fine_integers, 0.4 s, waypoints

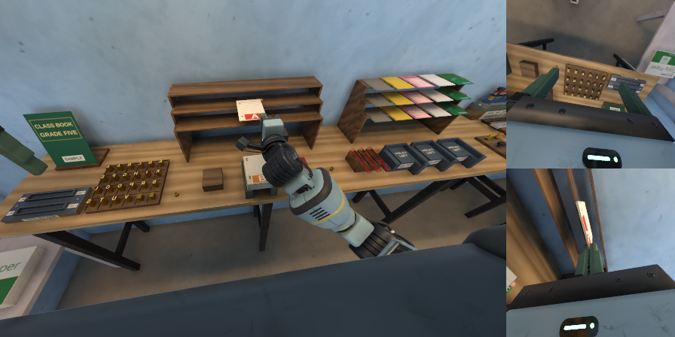R 608 -107 1080, 100 3 -1, 1 0 100, 1. L 384 368 1171, 0 0 -100, 0 100 0, 110. Base. Head -8 49. Camera 158 -11 1372, 65 -9 -76, -14 -99 0
60823,-10666,107953,11980,12362,12240,129,38379,36839,117116,-38,31414,26,11000,0,0,0,-1410,8574

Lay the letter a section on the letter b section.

51899,-11025,106483,11792,12486,12070,0,38338,36836,117156,-40,31405,33,11000,-9,-9,1,-1411,8564
